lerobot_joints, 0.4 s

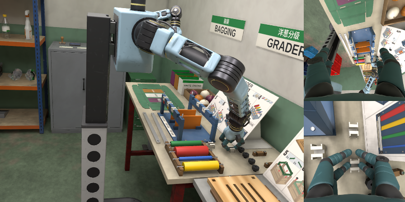R joints 74 38 -119 79 100 -24 34, 509 -147 26, 20 41 -89, 98 -6 19, 7, tips 19 -13 129, 19 10 128, -19 16 130, -19 -16 130. L joints 138 101 -122 115 -67 104 11, 334 369 360, -8 -38 -92, 98 -21 0, 112, tips 19 66 131, 19 -66 131, -19 -66 131, -19 66 131. Torso joints 813. Base. Camera -126 -1148 620, 22 91 -35, 98 -20 10
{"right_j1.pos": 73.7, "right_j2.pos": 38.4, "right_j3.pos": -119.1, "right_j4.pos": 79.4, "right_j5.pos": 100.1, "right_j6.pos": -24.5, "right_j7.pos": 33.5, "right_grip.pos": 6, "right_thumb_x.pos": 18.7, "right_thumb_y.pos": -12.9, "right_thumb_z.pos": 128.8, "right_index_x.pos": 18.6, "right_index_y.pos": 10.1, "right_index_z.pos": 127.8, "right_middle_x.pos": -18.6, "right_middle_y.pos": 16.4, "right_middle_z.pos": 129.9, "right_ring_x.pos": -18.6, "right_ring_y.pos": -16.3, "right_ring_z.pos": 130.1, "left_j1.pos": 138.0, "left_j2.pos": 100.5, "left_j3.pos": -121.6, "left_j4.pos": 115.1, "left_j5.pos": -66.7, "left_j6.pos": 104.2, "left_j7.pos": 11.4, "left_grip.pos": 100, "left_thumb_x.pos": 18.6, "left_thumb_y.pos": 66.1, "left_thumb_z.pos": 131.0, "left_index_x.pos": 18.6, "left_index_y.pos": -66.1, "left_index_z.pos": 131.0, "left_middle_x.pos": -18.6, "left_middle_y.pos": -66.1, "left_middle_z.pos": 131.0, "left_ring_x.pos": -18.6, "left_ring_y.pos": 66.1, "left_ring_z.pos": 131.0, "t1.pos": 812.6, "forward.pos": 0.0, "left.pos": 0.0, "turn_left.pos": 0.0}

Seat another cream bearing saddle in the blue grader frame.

{"right_j1.pos": 73.6, "right_j2.pos": 38.4, "right_j3.pos": -119.0, "right_j4.pos": 79.3, "right_j5.pos": 100.2, "right_j6.pos": -24.4, "right_j7.pos": 33.4, "right_grip.pos": 0, "right_thumb_x.pos": 18.7, "right_thumb_y.pos": -12.9, "right_thumb_z.pos": 128.5, "right_index_x.pos": 18.6, "right_index_y.pos": 9.1, "right_index_z.pos": 127.9, "right_middle_x.pos": -18.6, "right_middle_y.pos": 8.6, "right_middle_z.pos": 126.8, "right_ring_x.pos": -18.6, "right_ring_y.pos": -8.5, "right_ring_z.pos": 127.1, "left_j1.pos": 138.0, "left_j2.pos": 100.4, "left_j3.pos": -121.6, "left_j4.pos": 115.1, "left_j5.pos": -66.7, "left_j6.pos": 104.1, "left_j7.pos": 11.5, "left_grip.pos": 100, "left_thumb_x.pos": 18.6, "left_thumb_y.pos": 66.1, "left_thumb_z.pos": 131.0, "left_index_x.pos": 18.6, "left_index_y.pos": -66.1, "left_index_z.pos": 131.0, "left_middle_x.pos": -18.6, "left_middle_y.pos": -66.1, "left_middle_z.pos": 131.0, "left_ring_x.pos": -18.6, "left_ring_y.pos": 66.1, "left_ring_z.pos": 131.0, "t1.pos": 812.6, "forward.pos": -0.1, "left.pos": 0.0, "turn_left.pos": 0.0}
